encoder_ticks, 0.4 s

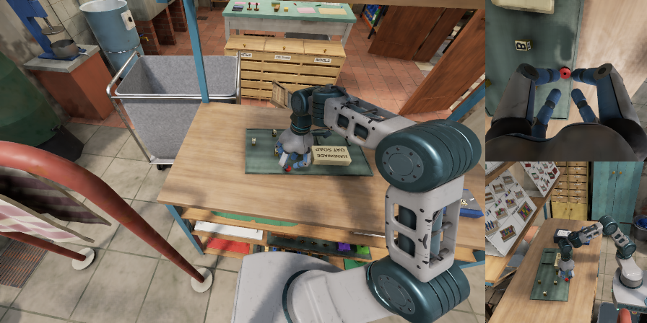R joints 70 -101 28 85 0 66 -116, 489 68 67, 0 0 -100, -83 55 0, 34, tips 0 -27 157, 27 0 157, 0 26 158, -26 0 158. Torso joints 546. Base. Camera 14 174 650, 60 9 -79, 15 -99 0
2839,902,2371,3018,2051,2802,734,34,0,-27,157,27,0,157,0,26,158,-26,0,158,546,0,0,2048

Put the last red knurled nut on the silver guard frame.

2838,908,2390,3020,2050,2781,759,34,0,-27,157,27,0,158,0,27,158,-27,0,158,545,0,0,2048
